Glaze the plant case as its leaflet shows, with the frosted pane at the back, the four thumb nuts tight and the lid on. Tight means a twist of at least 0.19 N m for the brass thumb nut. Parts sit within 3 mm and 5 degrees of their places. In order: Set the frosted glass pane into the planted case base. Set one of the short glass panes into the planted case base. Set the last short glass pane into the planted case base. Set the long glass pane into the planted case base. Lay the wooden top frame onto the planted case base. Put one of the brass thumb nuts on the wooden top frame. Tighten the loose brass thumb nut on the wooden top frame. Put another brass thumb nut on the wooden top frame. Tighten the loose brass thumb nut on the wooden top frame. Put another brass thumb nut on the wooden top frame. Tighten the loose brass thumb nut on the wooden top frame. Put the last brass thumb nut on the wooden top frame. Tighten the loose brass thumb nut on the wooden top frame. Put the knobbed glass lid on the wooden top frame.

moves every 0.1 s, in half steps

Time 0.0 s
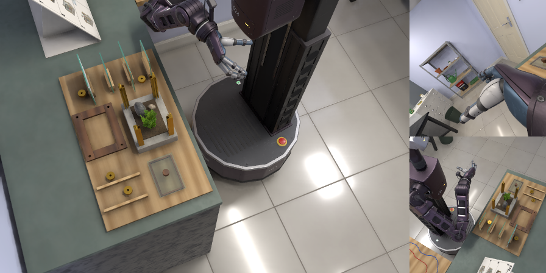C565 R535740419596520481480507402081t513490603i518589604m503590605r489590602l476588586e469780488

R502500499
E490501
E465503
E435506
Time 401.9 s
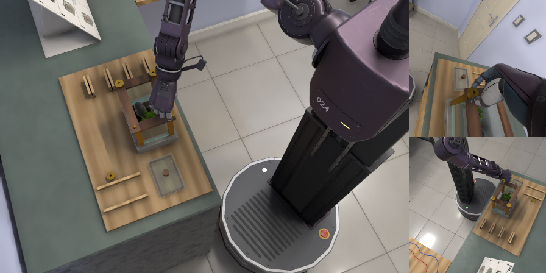C565 R484757385500600500475500403008t507523605i518552606m505537559r492534554l481534547e508666450

Ri496491497
hold
Rt503499500i498502500
Rt502496500i499505500
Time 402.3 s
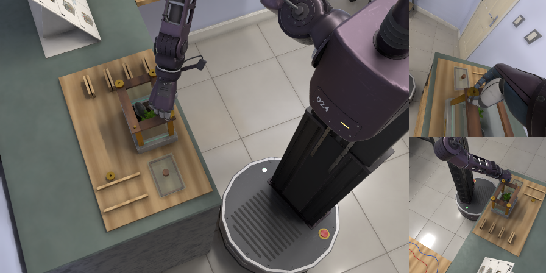C565 R484757386500600500475500403011t513522605i513554606m505537559r492534554l481534547e508666450

Rt501496500i500505500
Rt495498500i505503500
Rt489502500i511499500
Rt485505500i513494500
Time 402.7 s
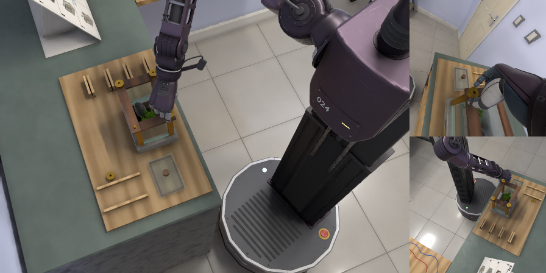C565 R484757385500600500474500403016t511518605i515558606m505537559r492534554l481534547e508666450

Rt489507500i510493500
Rt497508499i503492499
Rt505511499i496490498
Rt509511499i494489497
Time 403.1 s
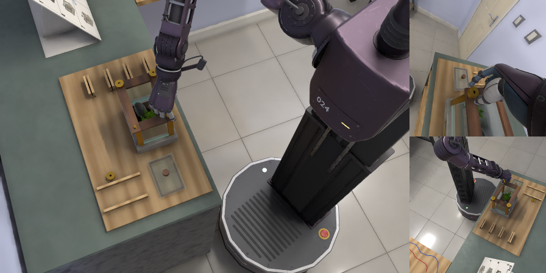C565 R484757386500600500474500403004t499526605i527550605m505537559r492534554l481534547e508666450

Rt509506500i495492498
Ri495493498
Rt509506499
Rt510506499i494494497
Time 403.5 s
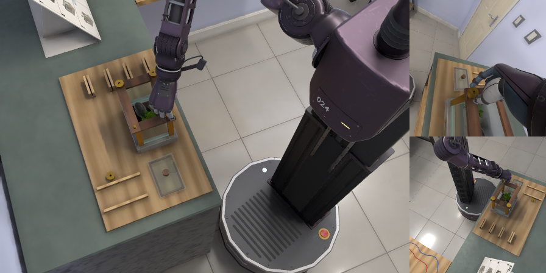C565 R484757386500600500474500403004t502527605i523549606m505537559r492534554l481534547e508666450

Rt511507498i494493497
Rt511508497i493493496
Rt511509497
Rt510510497i496491497
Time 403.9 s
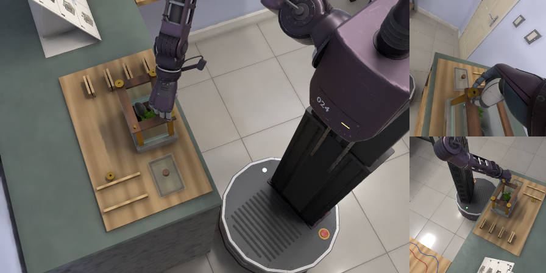C565 R484757385500600500475500403009t508523605i516553605m505537559r492534554l481534547e508666450

Rt509511497
Rt505500500i498501500
Rt504497500i498504500
Rt503496500i499505500
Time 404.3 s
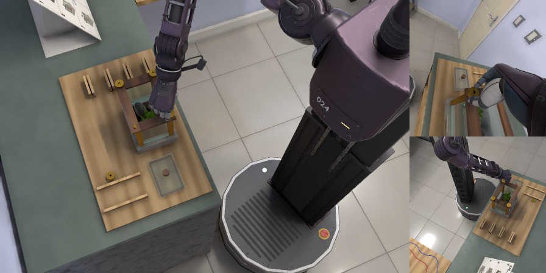C565 R484757386500600500475500403012t513521605i513555606m505537559r492534554l481534547e508666450

Rt497497500i502504500
Rt490500500i508501500
Rt486504500i513496500
Rt487507500i513493500
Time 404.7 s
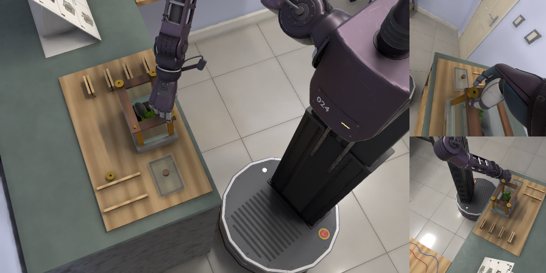C565 R484757386500600500474500403015t505519605i521557606m505537559r492534554l481534547e508666450

Rt494508499i506492499
Rt502510499i498491498
Rt508511499i494489497
Rt509507500i494492498
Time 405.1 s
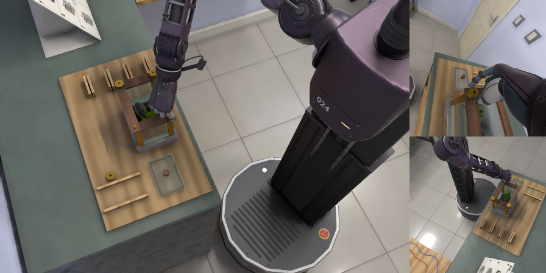C565 R484757386500600500474500403002t501528605i525548605m505537559r492534554l481534547e508666450

Rt509506500
hold
Rt510506499i495493497
Rt511506498i494493497
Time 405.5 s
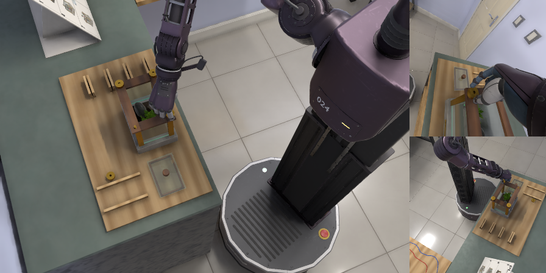C565 R484757386500600500475500403004t502527605i522550606m505537559r492534554l481534547e508666450

Rt512506498i494493497
Rt512508498i494493497
Rt513509498i495492497
hold
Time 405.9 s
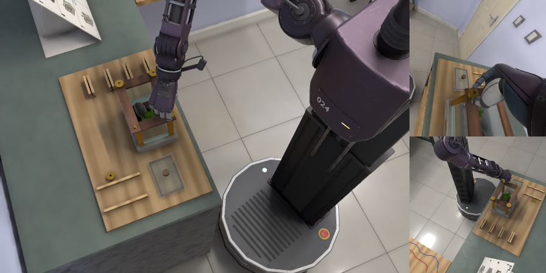C565 R484757385500600500475500403008t506523605i516552606m505537559r492534554l481534547e508666450

Rt509499500i496502500
Rt508497500i497504500
Rt507496500i498506500
Rt502497500i500504500
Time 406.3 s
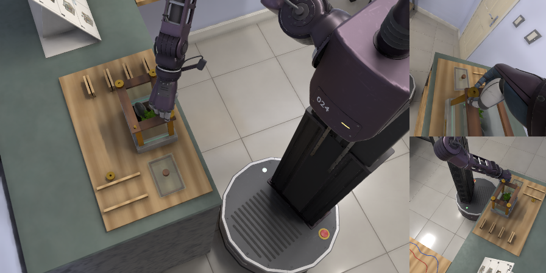C565 R484757386500600500475500403015t514519605i513557606m505537559r492534554l481534547e508666450

Rt494499500i506501500
Rt488503500i512497500
Rt486506500i514494500
Rt491508500i509493499
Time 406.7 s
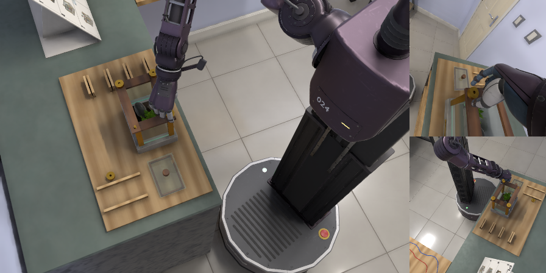C565 R484757386500600500474500403011t501521605i526554606m505537559r492534554l481534547e508666450

Rt499509500i501492499
Rt506511499i495490497
Rt508511499i493489497
Rt509507500i494492498
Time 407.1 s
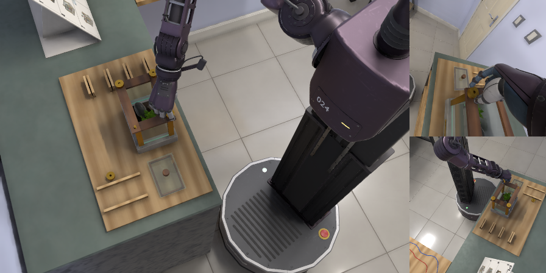C565 R484757386500600500474500403002t500528605i525549605m505537559r492534554l481534547e508666450

Rt510506500
Rt511506499i495493497
Ri495492496
Rt512507498i494492496
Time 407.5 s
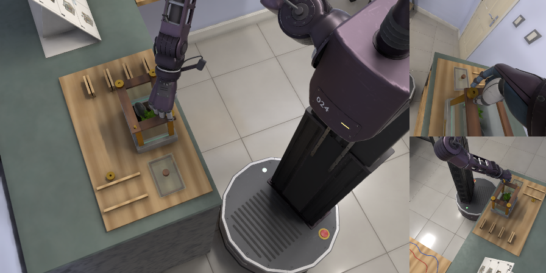C565 R484757385500600500475500403004t502527605i522550605m505537559r492534554l481534547e508666450

Rt513507498i494492497
Ri494492497
Rt514508498
hold
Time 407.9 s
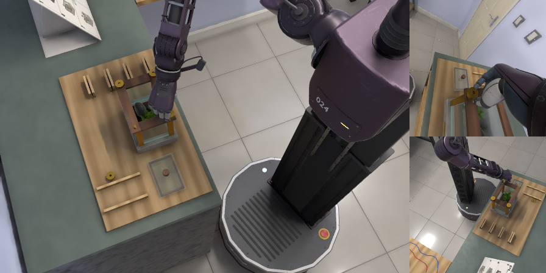C565 R484757385500600500475500403007t503525604i514552605m505537559r492534554l481534547e507666450

Rt511506499i499494498
Rt511500500i499500499
Rt511494501i498506500
Ri499506500
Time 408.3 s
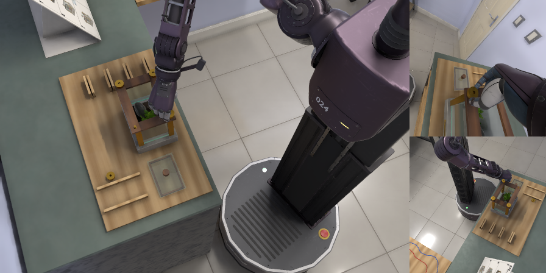C565 R484757385500600500475500403014t512520605i513556605m505537559r492534554l481534547e508666450

hold
Rt501499500
Rt499499500
Rt500501500
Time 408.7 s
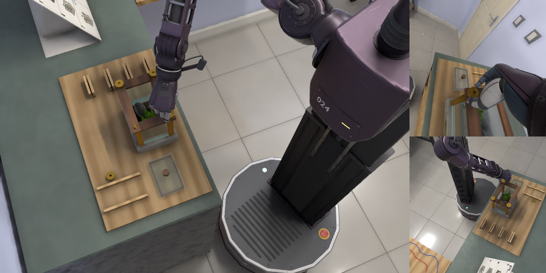C565 R484757386500600500474500403017t514518605i512559605m505537559r492534554l481534547e508666450

Rt499500500m500500501l500499501
Ri500501500m500500502r500500502l501499502
Rt499500500l500500501
Rr500500501l500500501
Rt499496500i500506501
Rt500487501i500513501m500500501l501499501
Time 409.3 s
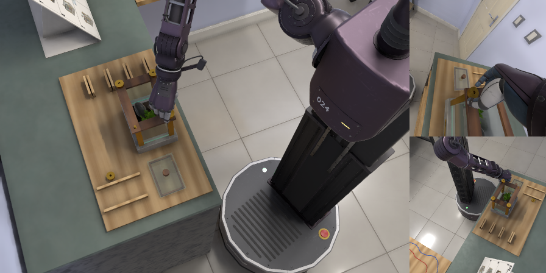C565 R484757386500600500474500403020t513517605i512563606m505537561r492534555l482534549e508666450

Rt500478500i500523500
Rt500476498i500522498
Ri501514498
Ri501507498
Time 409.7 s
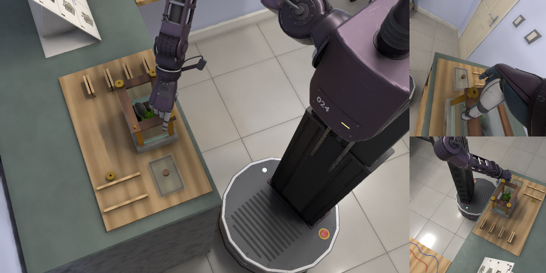C565 R484757386500600500474500403057t512492604i513587605m505536562r492534555l482533550e508666450

Rt500496499
hold
hold
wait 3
R503500497500488500500t500504501i499496501
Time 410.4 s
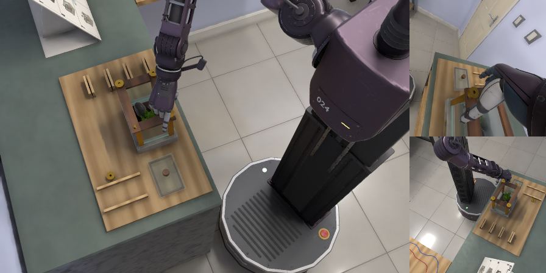C565 R484757386500600500475500403060t512490603i513589604m505536562r492534555l482533550e508666450

R503502497500476500500t500510500i499488497
R503502495500466500500t501515494i500483489
R503498495500464500500t500515488i500486487
R503498495500462500500t500511488i501491491
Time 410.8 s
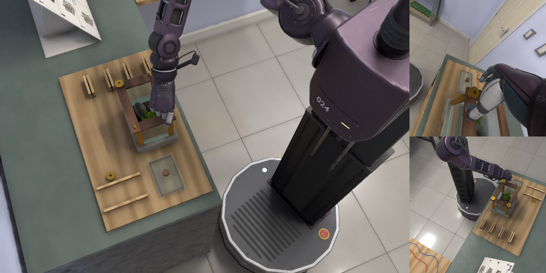C565 R484757386500600500498500400033t513507596i513569593m505536562r492534555l482533550e506667449

R503500495500462500500t500510492i501492497
R503500495500462500500i500497499
R501498498500462500500t500502499i500496500
R501500498500462500500t500501499i500498499
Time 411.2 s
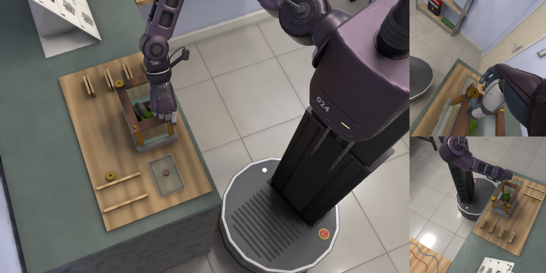C565 R484758385500600500525500403024t513514591i513564592m505536562r492534555l482533550e504669447

R501500498500464500500t501503499i501496499m500500498r500500498l500500499
R501500498500462500500t500500499i500499500m500500501r500499500l500500501
R501500498500462500500t500502500i500497500m500500499r500500499l500500499
R501500498500464500500t500499500i500499500m500500501r500500501l500500501
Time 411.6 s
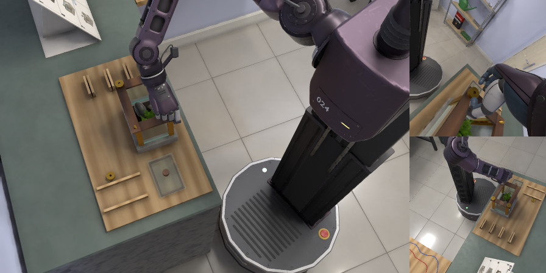C565 R484758385500600500550500413020t513516590i514561591m505536562r492534555l482533549e501671444

R501500498500464500500t500503500i500497499m500500499r500500499l500500499
R501502498500462500500t501501500i500502500m500500501r500500501l500500501
R502504499502464499500
R502506499502468501500
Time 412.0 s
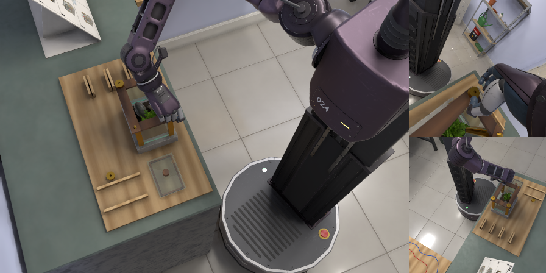C565 R485758385500600500569500427019t514517590i514561591m505536562r492534555l482533550e498674440

R503508497501474502500
R501510498500484500500
R501510498
R502506499
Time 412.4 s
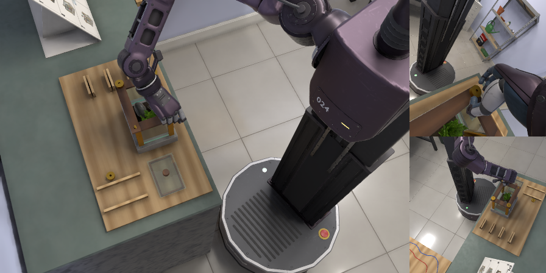C565 R484760385500600500577500437020t514517590i514562591m505536562r492534555l482533550e497676438

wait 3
R501500498
hold
hold
R500500500
hold
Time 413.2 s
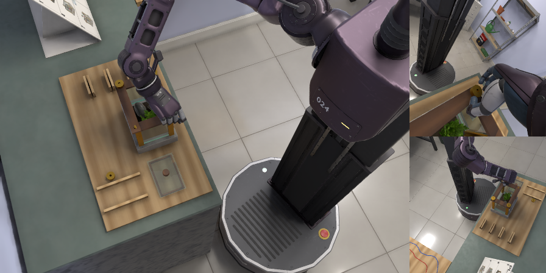C565 R484761385500600500577500436020t514517590i514562591m505536562r492534555l482533550e497676438

hold
hold
Rt500505500i500495500
hold
hold
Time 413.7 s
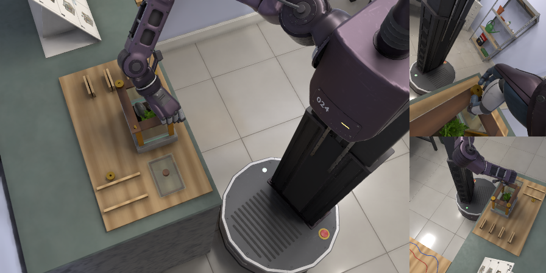C565 R484761385500600500577500436014t514520590i514558591m505536562r492534555l482533550e497676438

Ri501495500
Rt500497500
Ri501495500
Rt500499500i499500500
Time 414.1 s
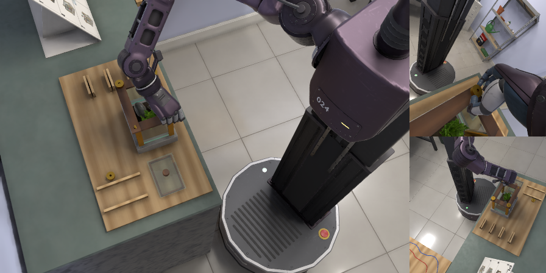C565 R484761385500600500577500436014t514518590i515554592m505536562r492534555l482533550e497676438

Rt501509498i501493497m500500499r500500499l500500499
Rt501517494i502487492m500500497r500500497l500500498
Rt502521491i504482489l501500498
Rm500500497l501500498
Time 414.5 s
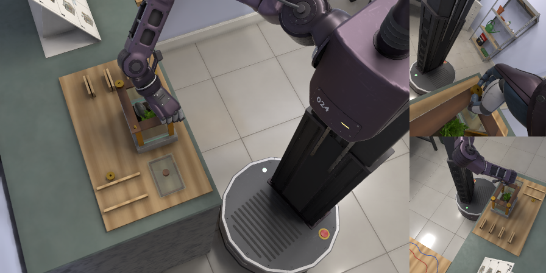C565 R484761385500600500577500436010t514522590i515554591m505537560r492534553l482533548e497676438

Rt502521490i504481488m500500497r500500498l501501498
Rr500500498
Rm500500497r500500498l500500498
hold
Ri504480487m500500497r500500498l500500498
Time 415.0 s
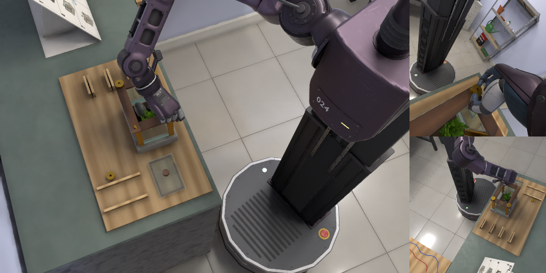C565 R484761385500600500577500436010t515523591i515554592m506537556r492534551l482533546e497676438

R503500497500508500500
R503500497500516500500
R503500497500522500500m500501499r500501498l500501498
R503500497500524500500
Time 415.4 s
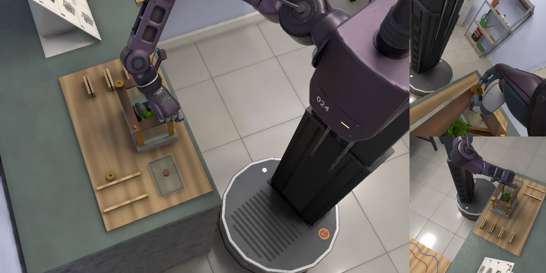C565 R484761386500600500569500428010t512523591i515554592m505537554r492534548l482534544e498675439

R503500497500526500500
R501500496500526500500
R501500496500526500500t506520489m500500499r499501499l500501500
R501500496500526500500
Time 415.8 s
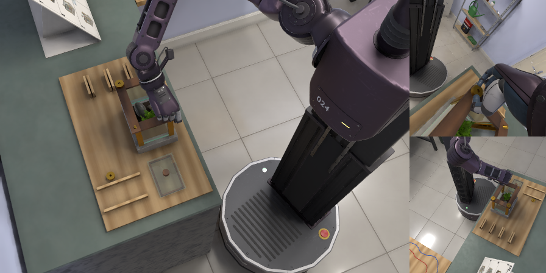C565 R484761386500600500555500417010t511523591i515554592m506538553r492535547l482535543e499674442

R501500496500526500500
R501500496500526500500
R501500496500520500500
R501500496500514500500
